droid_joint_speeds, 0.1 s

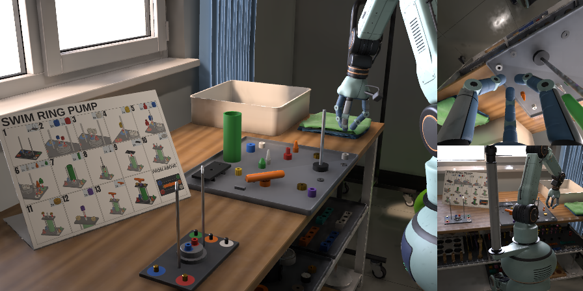R joints 62 14 115 22 45 -98, 216 -373 126, 11 0 -99, 93 35 10, 18, tips 0 -17 147, 15 9 147, -15 9 147. Torso joints 144. Base. Camera 119 1156 565, 30 -90 -32, -95 -31 0

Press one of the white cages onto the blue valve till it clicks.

[0.03, 0.47, -0.16, 0.17, -0.24, -0.09, 0.87, 0.000, 0.000, 0.000, 0.000, 0.000, 0.000, 0.000, 0.000, 0.000, 0.000, 0.000, 0.000, 0.00]
